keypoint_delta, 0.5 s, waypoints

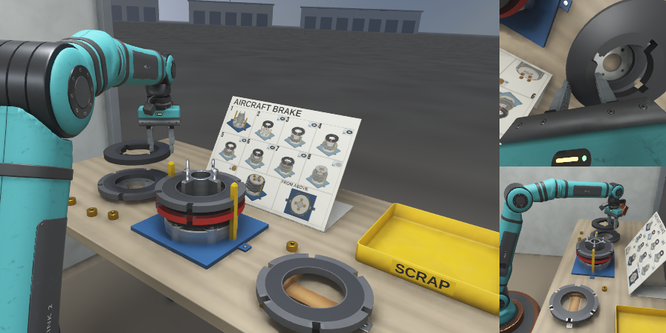R -239 348 1049, 1 100 0, -99 1 -14, 44. Camera 482, 1 35 94, 100 -4 0

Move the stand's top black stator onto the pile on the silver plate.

R483588519487502499507500501
